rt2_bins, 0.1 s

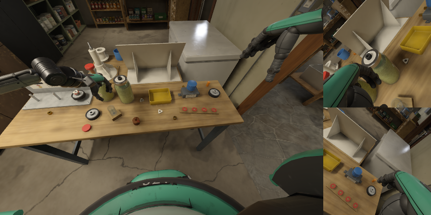R 376 -313 380, 0 0 -100, 100 0 0, 96, tips 15 -12 123, 21 106 124, 4 106 125, -13 107 122, -28 104 102. L 501 224 173, 0 0 -100, -93 38 0, 42, tips 15 -19 124, 24 -76 125, 6 -76 125, -10 -40 66, -21 -39 60. Base. Camera 118 -8 556, 59 -7 -81, -10 -99 1

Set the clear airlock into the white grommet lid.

0 128 128 128 128 128 128 0 128 128 128 128 128 128 128 128 128 128 128 128 128 128 128 126 129 115 128 129 136 133 128 128 128 128 128 128 128 128 128 128 128 128 128 128 128 128 128 128
